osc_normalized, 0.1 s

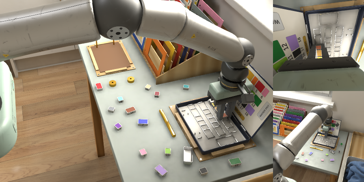R 718 -87 27, 2 0 -100, -100 0 -2, 18. Base. Camera 265 -644 726, 23 71 -67, 95 -30 0

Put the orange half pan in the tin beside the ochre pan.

[0.000, -0.003, -0.006, 0.000, 0.000, 0.000, 0.70, 0.000, 0.000, 0.000]
